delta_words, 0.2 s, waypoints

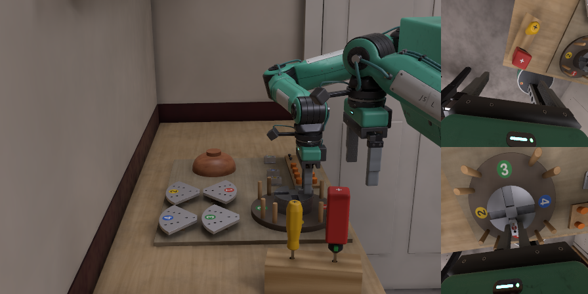R 214 550 1274, 0 100 0, 0 0 100, 16. L 256 359 922, 0 100 0, -6 0 100, 110. Base. Camera 635, -1 32 95, 100 2 0

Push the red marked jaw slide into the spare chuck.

R left 1 open 16 L right 0 tipaway 0 B500500500
